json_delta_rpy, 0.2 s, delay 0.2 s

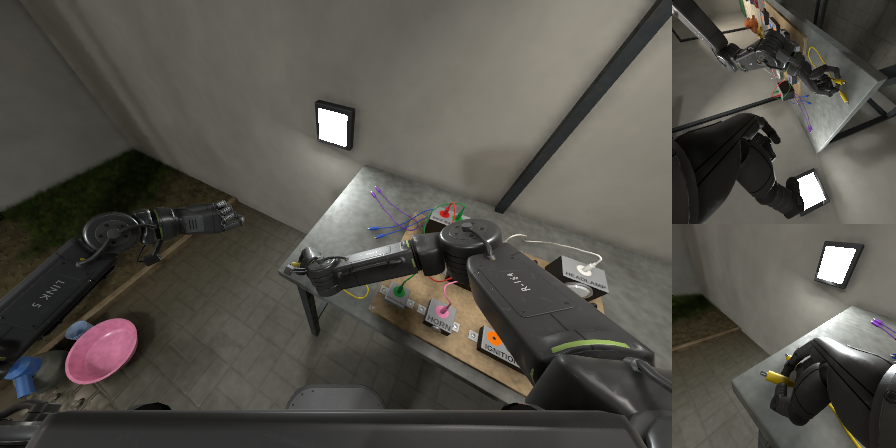R 471 114 11, 5 51 -86, 100 -10 0, 1, tips 15 29 90, 16 48 91, 5 37 53, -8 34 48, -18 34 44. L 493 261 221, 86 -13 -50, 15 99 0, 32, tips 12 -9 91, 13 -70 92, 5 -37 62, -8 -34 56, -18 -33 49. Base. Head 0 50. Camera 130 2 621, 64 0 -77, 0 -100 0

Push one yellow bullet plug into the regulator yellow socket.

{"right": {"grip": 0.00, "middle": {"middle_x": 0.0, "middle_y": 0.9, "middle_z": -1.0}, "ring": {"ring_x": -0.9, "ring_y": 1.7, "ring_z": -1.5}, "little": {"little_x": -0.3, "little_y": 0.9, "little_z": -0.8}}, "left": {"grip": 0.40}}
